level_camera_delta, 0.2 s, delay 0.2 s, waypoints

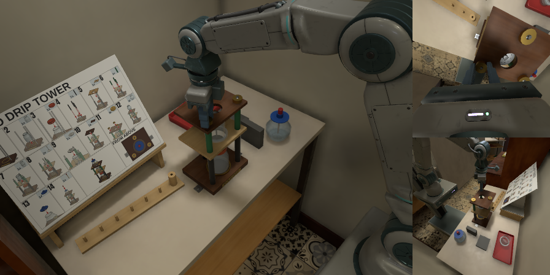R -36 556 627, 0 100 0, 31 0 95, 26. Camera 844, -5 70 71, 100 7 0

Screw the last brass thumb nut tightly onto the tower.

R500502498498553500475
